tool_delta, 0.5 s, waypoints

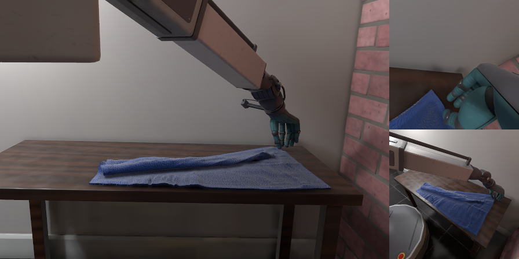R 300 282 1033, 11 99 -2, 69 -6 72, 13, tips 15 34 122, 21 62 123, 4 61 123, -13 63 120, -27 68 108. Camera 310, 1 23 97, 100 -3 0

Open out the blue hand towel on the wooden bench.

R498500482500500499524t500488500i499512501m500513500r500511500l500507500
